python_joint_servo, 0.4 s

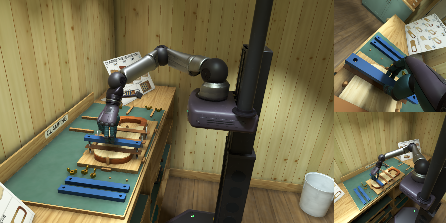R joints 42 89 81 109 -75 48 -32, 445 196 114, 1 0 -100, 0 100 0, 20, tips 15 30 124, 23 66 125, 6 66 125, -10 43 56, -22 42 51. Torso joints 836. Base. Camera 125 1067 647, 11 -91 -41, -99 -14 5
arm.servo_j([0.740, 1.562, 1.412, 1.901, -1.300, 0.832, -0.553])
arm.gripper.move(0.020)
arm.move_thumb(0.015, 0.030, 0.124)
arm.move_index(0.023, 0.066, 0.125)
arm.move_middle(0.006, 0.066, 0.125)
arm.move_ring(-0.010, 0.043, 0.056)
arm.move_little(-0.022, 0.042, 0.051)
torso.move(0.836)
base.move(0.000, 0.000, 0.000)

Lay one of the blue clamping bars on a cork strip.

arm.servo_j([0.745, 1.564, 1.407, 1.900, -1.300, 0.830, -0.561])
arm.gripper.move(0.005)
arm.move_thumb(0.017, 0.055, 0.115)
arm.move_index(0.022, 0.053, 0.121)
arm.move_middle(0.005, 0.054, 0.120)
arm.move_ring(-0.010, 0.043, 0.055)
arm.move_little(-0.021, 0.041, 0.052)
